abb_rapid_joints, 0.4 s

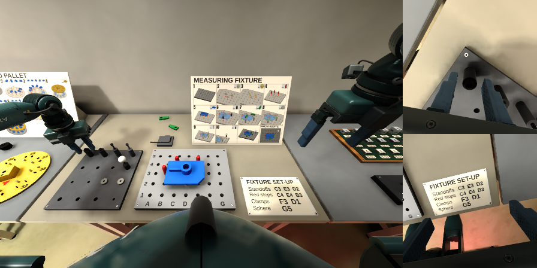R joints 112 75 -88 125 -71 106 -127, 332 -306 243, 0 0 -100, 0 -100 0, 110. L joints 91 71 -102 83 -88 79 -145, 463 471 55, 0 0 -100, 38 -93 0, 36. Torso joints 397. Base. Head 0 44. Camera 111 0 479, 72 0 -69, 0 -100 0
T_ROB_R: MoveAbsJ [112.4,74.6,-87.6,124.7,-71.3,106.0,-127.2], vmax, fine, tool0;
T_ROB_R: g_MoveTo 110.0;
T_ROB_L: MoveAbsJ [90.6,70.8,-101.6,83.3,-88.3,79.0,-145.5], vmax, fine, tool0;
T_ROB_L: g_MoveTo 35.9;
Set_torso [397.1];
Set_base [0.0,0.0,0.0];
Set_head [0.0,43.9];

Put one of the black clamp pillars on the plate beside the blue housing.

T_ROB_L: MoveAbsJ [89.5,70.6,-101.8,82.9,-88.4,77.7,-145.6], vmax, fine, tool0;
